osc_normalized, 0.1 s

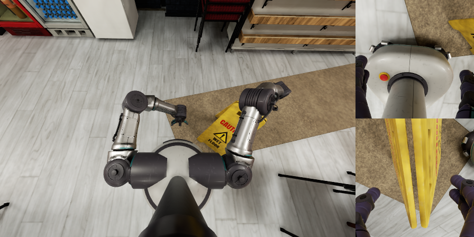R 325 -422 644, 0 0 -100, -76 65 0, 67, tips 0 -40 96, 8 38 97, -8 38 97. L 272 -2 529, 0 -1 -100, 0 -100 1, 83, tips 0 50 96, 8 -49 97, -8 -49 97. Camera 24 22 1239, 37 -2 -93, 0 -100 2

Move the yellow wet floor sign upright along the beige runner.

[-0.001, 0.008, -0.088, 0.000, 0.000, 0.000, -0.17, 0.000, 0.011, 0.000, 0.000, -0.024, 0.000, 0.000, -0.024, 0.000, 0.000, 0.000, 0.000, 0.000, 0.000, 0.000, -1.00, 0.000, 0.000, 0.000, 0.000, 0.000, 0.000, 0.000, 0.000, 0.000]
